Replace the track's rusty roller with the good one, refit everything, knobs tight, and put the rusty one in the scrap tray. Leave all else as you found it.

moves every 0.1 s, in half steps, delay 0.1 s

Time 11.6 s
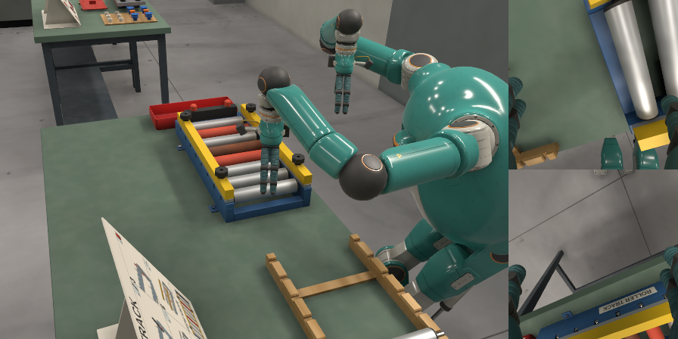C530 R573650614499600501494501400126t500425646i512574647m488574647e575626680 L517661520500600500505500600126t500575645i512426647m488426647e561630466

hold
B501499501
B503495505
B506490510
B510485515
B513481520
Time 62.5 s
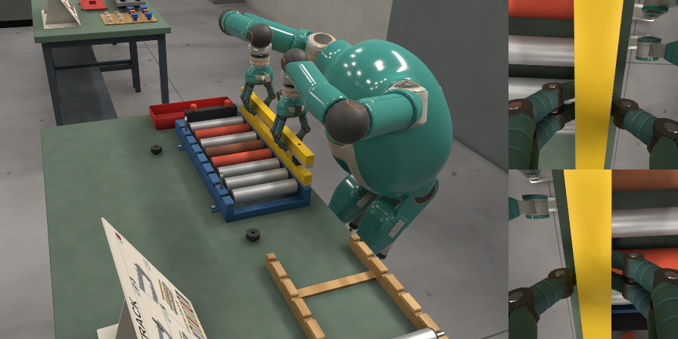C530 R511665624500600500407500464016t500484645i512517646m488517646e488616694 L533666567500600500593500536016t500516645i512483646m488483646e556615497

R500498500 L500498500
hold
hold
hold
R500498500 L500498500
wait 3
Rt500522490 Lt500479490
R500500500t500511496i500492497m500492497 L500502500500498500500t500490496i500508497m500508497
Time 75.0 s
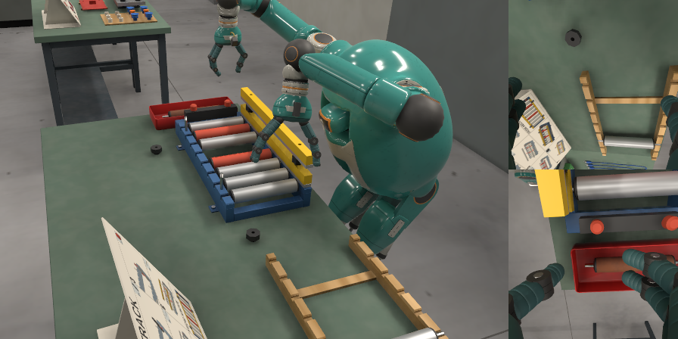C530 R486645660500600500407500464055t500464645i512535646m488536647e513608726 L526644509491594467598514514126t500575645i512425646m488426646e589605483

R500500500 L510504481502490503500t500495500i500505500m500505500
L519510457506478506500t500487500i500513500m500513500
L532518431507466508500t500488500i500512500m500512500
L540522413508456509500t500490500i500511500m500512500
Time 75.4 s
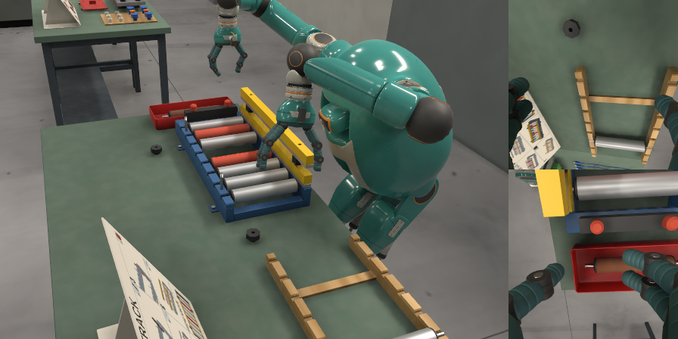C530 R486645660500600500407500464055t500464645i512535646m488536647e513608726 L530646500492595469594517529109t500564645i512437647m488437647e597607482

L545526405509450511500t500493500i500511500m500512500
L545524408509450511500t500495500i500512500m500512500
L545524405506450510500t500495500i500511500m500512500
L545524405506450510500t500494500i500512500m500511500
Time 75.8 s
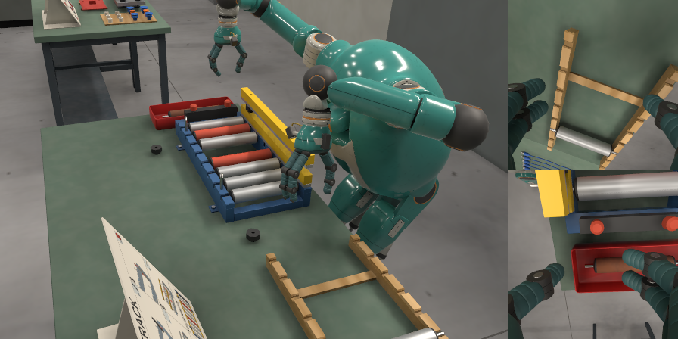C530 R486645660500600500407500464055t500464645i512535646m488536647e513608726 L539651482495596472578521559090t500557646i512449647m488450647e611609481

L545524405505450509500t500492500i500505500m500505500
L544524406505450509500t500491500i500505500m500504500
L544526406505450509500t500491500i500503500
L545526405504450507500t500499500i500504500m500504500
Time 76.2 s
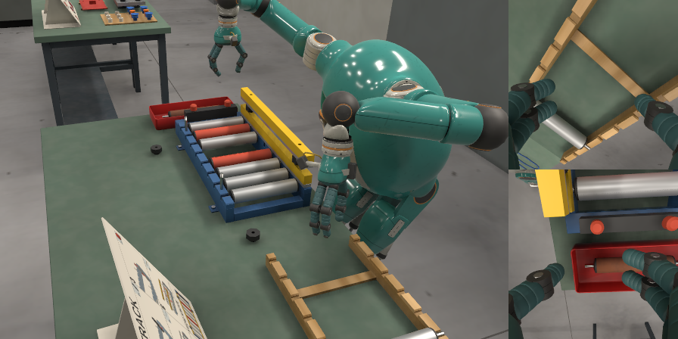C530 R486645660500600500407500464055t500464645i512535646m488536647e513608726 L549657461499597476548522585073t500547646i512457647m488457647e622609482

L544524406504450507500t500490500i500512499m500512499
L544524406504450507500t500497500i500501500m500501500
L545524405501450506500t500489499i500505500m500505500
L544524406501450506500t500501499i500495500m500495500
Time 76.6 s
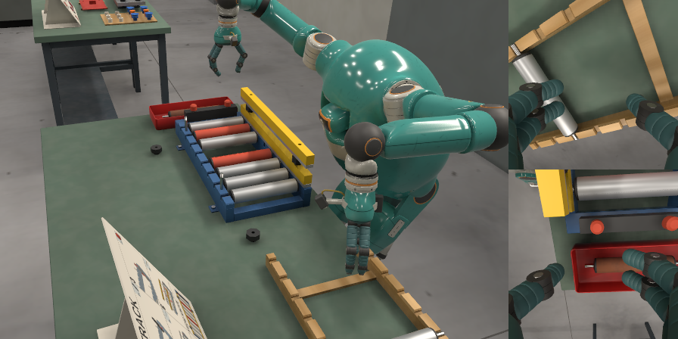C530 R486646660500600500407500464055t500464645i512535646m488536647e513608726 L559662440502598480511520597060t500541646i512463647m488464646e625609483

L544524406501450506500t500503500
L543524409500452504500m500495500
L536520425499460503500
L523514448501472502500
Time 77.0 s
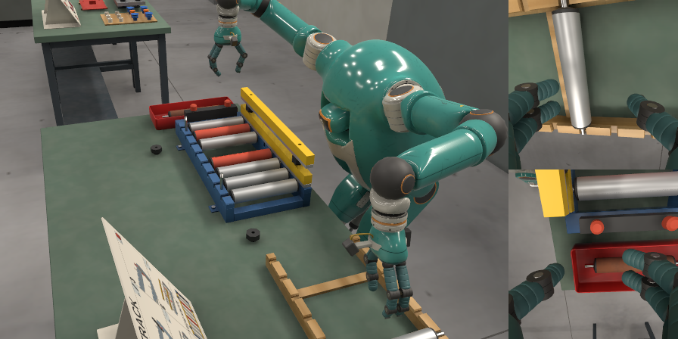C530 R486645660500600500407500464055t500464645i512535646m488536647e513608726 L569668419505598483471517594065t500542645i512460646m488459646e619613480

L512508473500484500500
hold
hold
hold
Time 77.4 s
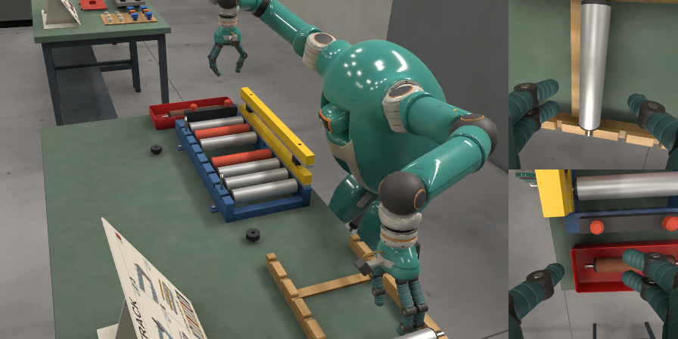C530 R486645660500600500407500464055t500464645i512535646m488536647e513608726 L571669415507599484464517592066t500542646i512460646m488459646e617614480

L501516497t500496500i500504500m500504500
L503534494t500495500i500505500m500505500
L505550493t500495500i500505500m500505500
L507554492t500495500i500505500m500505500
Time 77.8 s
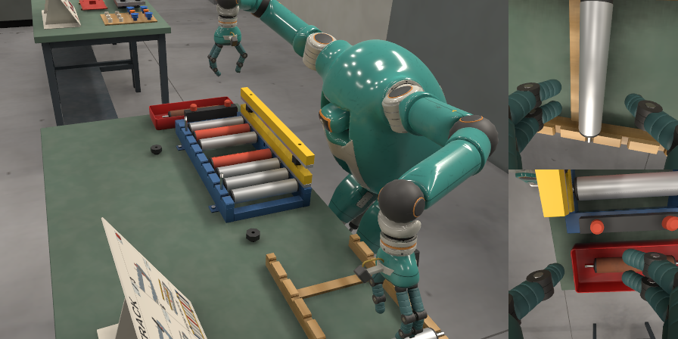C530 R486646660500600500407500464055t500464645i512535646m488536647e513608726 L571674414507598484465517592058t500538646i512463646m488463646e617614480

L505554493t500497500i500502500m500502500
L505550493t500489498i500508499m500509499
L502542495t500497500i500502500m500502500
L502532495t500490498i500508499m500508499
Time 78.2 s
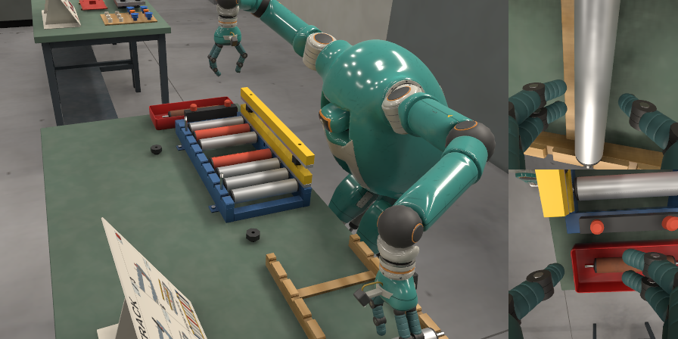C530 R486646660500600500407500464055t500464645i512535646m488536647e513608726 L572686412507598484465517592043t500530645i512469646m488469646e615618479

L502518496t500504501i500498501m500498501
L502506499
hold
hold
